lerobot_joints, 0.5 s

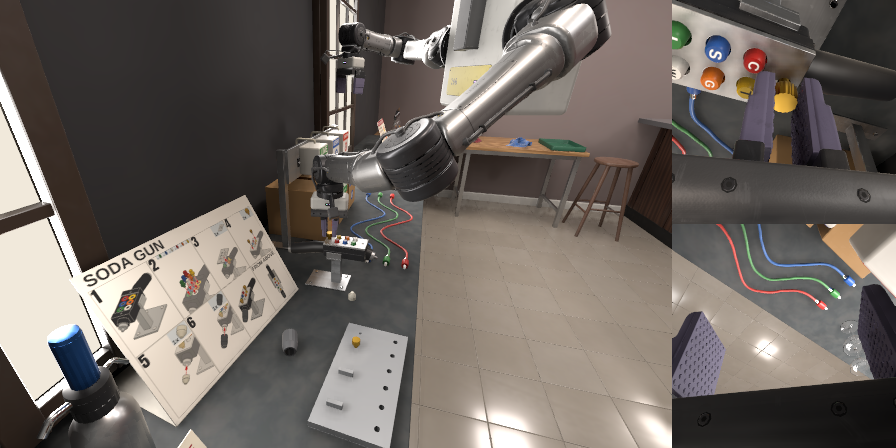R joints 25 93 -17 134 -83 91 16, 326 -402 510, 4 3 -100, 47 -88 -1, 94. L joints 56 24 -92 94 57 -77 -27, 441 59 169, 0 0 -100, 98 -20 0, 16. Torso joints 636. Base. Camera 517 824 549, -11 -90 -42, -99 11 1
{"right_j1.pos": 25.0, "right_j2.pos": 92.9, "right_j3.pos": -16.8, "right_j4.pos": 134.4, "right_j5.pos": -82.6, "right_j6.pos": 91.1, "right_j7.pos": 15.6, "right_grip.pos": 100, "left_j1.pos": 55.7, "left_j2.pos": 23.5, "left_j3.pos": -92.4, "left_j4.pos": 93.7, "left_j5.pos": 57.0, "left_j6.pos": -76.7, "left_j7.pos": -26.9, "left_grip.pos": 17, "t1.pos": 635.8, "forward.pos": 0.0, "left.pos": 0.0, "turn_left.pos": 0.0}

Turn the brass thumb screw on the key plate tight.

{"right_j1.pos": 25.0, "right_j2.pos": 92.9, "right_j3.pos": -16.8, "right_j4.pos": 134.4, "right_j5.pos": -82.6, "right_j6.pos": 91.0, "right_j7.pos": 15.6, "right_grip.pos": 100, "left_j1.pos": 63.4, "left_j2.pos": 22.5, "left_j3.pos": -103.0, "left_j4.pos": 93.7, "left_j5.pos": 62.2, "left_j6.pos": -70.1, "left_j7.pos": -84.4, "left_grip.pos": 10, "t1.pos": 636.0, "forward.pos": 0.0, "left.pos": 0.0, "turn_left.pos": 0.0}
